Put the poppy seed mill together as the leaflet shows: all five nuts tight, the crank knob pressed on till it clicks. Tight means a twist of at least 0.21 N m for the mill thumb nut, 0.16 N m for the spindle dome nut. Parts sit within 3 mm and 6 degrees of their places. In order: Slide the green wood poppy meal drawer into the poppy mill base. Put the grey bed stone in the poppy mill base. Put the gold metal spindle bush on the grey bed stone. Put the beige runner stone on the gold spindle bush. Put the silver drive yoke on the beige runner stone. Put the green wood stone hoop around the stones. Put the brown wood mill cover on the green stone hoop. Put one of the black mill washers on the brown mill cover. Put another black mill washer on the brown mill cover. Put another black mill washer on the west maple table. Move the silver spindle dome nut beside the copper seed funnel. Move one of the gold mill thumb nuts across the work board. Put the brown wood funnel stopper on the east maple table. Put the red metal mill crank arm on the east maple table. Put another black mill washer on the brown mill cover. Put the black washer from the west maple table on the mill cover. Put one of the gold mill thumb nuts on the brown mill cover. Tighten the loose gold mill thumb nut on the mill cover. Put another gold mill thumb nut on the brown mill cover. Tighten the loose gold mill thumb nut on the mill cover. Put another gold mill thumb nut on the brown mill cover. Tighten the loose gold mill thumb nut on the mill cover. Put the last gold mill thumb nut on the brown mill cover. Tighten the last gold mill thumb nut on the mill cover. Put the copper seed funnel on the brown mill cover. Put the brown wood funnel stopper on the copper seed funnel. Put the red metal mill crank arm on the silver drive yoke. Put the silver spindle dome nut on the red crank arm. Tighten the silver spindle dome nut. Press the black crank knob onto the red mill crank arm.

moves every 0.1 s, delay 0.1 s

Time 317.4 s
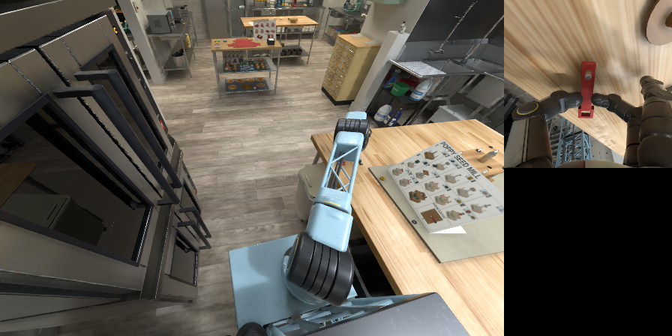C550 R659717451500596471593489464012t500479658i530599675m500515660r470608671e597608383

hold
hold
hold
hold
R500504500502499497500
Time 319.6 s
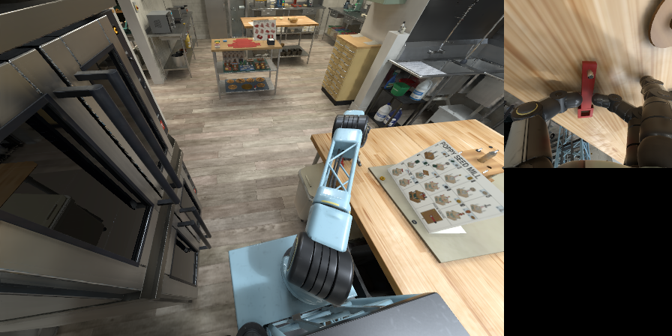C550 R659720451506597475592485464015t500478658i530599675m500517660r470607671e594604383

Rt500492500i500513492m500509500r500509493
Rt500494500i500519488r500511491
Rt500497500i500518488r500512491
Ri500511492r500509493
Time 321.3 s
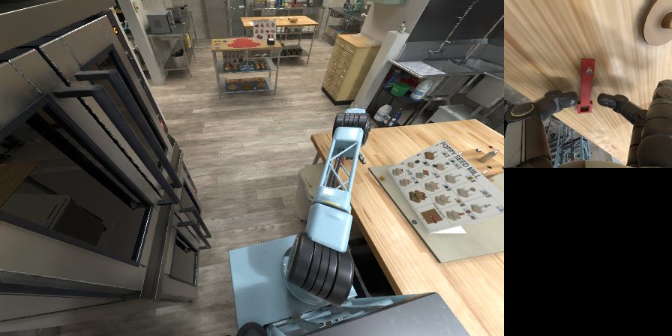C550 R659716450506597475592485464031t500471658i530621660m500526660r470623659e594600383

R507466470503510500500i500503497
R511475455504513499500e503444477
R513485447505516499500e506448474
R513493444505517499500i500503497
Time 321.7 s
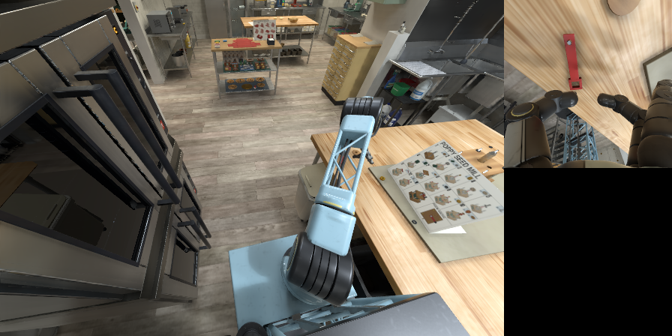C550 R662702439504598479587486453031t500471658i530620661m500526660r470623659e593581376

R513495444505517499500
R513495444505517499500i500503497
R513494443505517499500i500503497
R513495443504517498500i500503497
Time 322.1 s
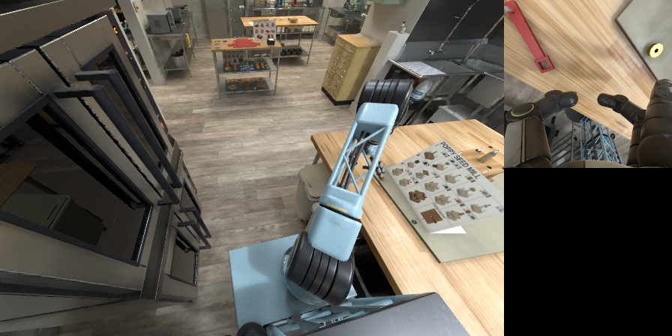C550 R667700415501599486572490431031t500471658i530618663m500526660r470623659e596563365

R513495443504517497500i500503497
R513495444504517497500i500504496
R514494443504516497500
R514495444503516497500i500506495
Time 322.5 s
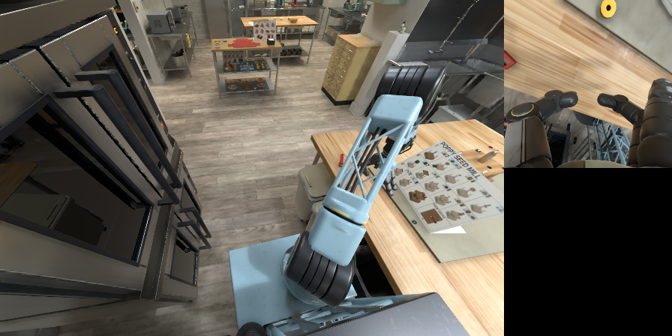C550 R672698391502600493552493415031t500471658i530615665m500526660r470623659e598551355

R514496446503516497500
R516498448502515497500e510486477
R519499450502514497500i500505496
R522501453502513497500i500505496
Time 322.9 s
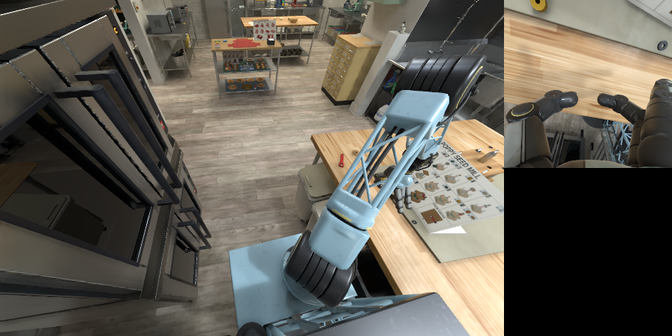C550 R679697368506600498531496405031t500471658i530618663m500526660r470623659e601543344

R525502457501511497500i500505496
R528504461501509498500i500504496
R531506466501508498500i500503497
R533507469500507499500
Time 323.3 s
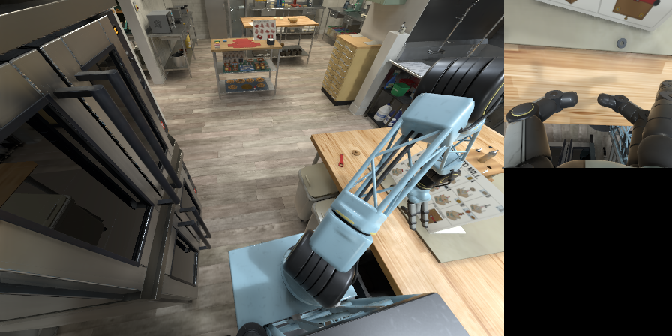C550 R689698350509600499514498401031t500471658i530622659m500526660r470623659e608542337

R534508472500506499500
R533511477500504499500
R532512483500503499500
R527513490500502499500
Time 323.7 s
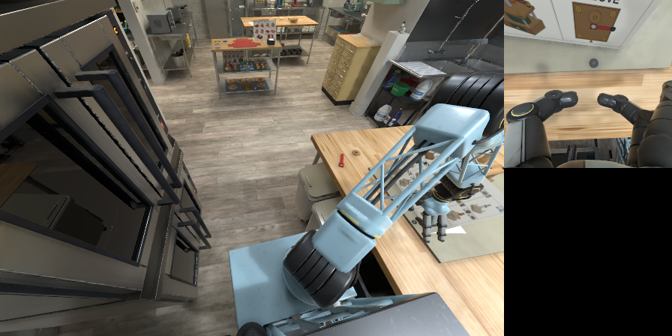C550 R703701338510599498506498400031t500471658i530625657m500526660r470623659e618548333

R521512496
R514509500
hold
hold
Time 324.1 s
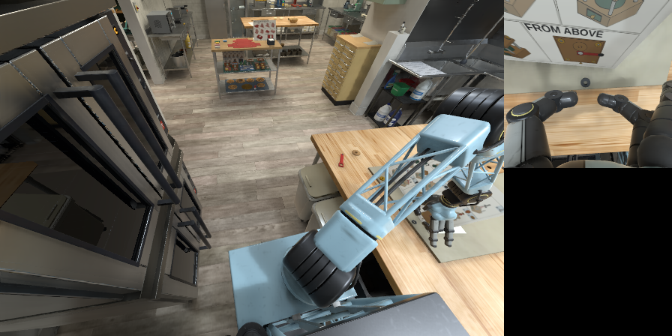C550 R713706335510599498504498400031t500471658i530625657m500526660r470623659e625555332

hold
hold
hold
R500500500
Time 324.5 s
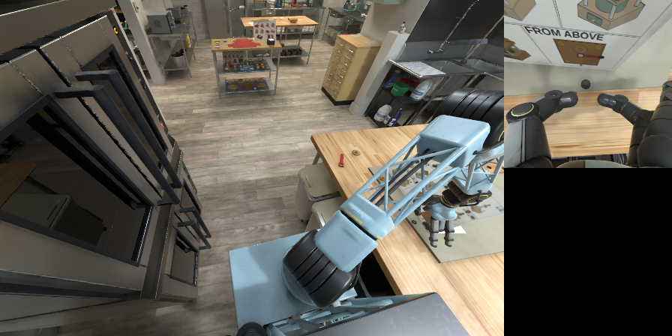C550 R713707336511599498504498400031t500471658i530625657m500526660r470623659e625556332

hold
hold
R502510501
R503520501
R503526501
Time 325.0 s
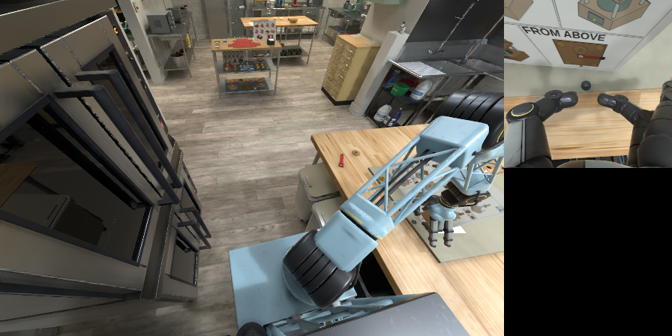C550 R714709336511599498504498400031t500471658i530625657m500526660r470623659e626557333

R503524502
R501518501
R500512501
R500506500e504502496
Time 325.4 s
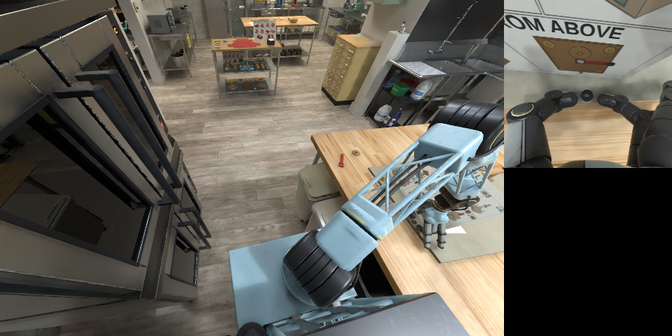C550 R715718336511599498504498400031t500471658i530625657m500526660r470623659e630563334

R499503499500501500500e503501496
Rt500500501e502501498
hold
Rt500501501m500499501r500502498
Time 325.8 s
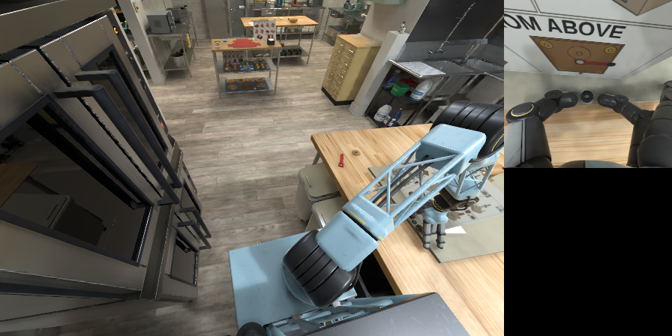C550 R715718336511599498503498400031t500472657i530625657m500526660r470623659e631564333

Rt500505501m500495501
Rt500508501m500492501
Rt500511500m500489500
Rt500499500m500499500
Rt500500499i500497503m500497498r500501499
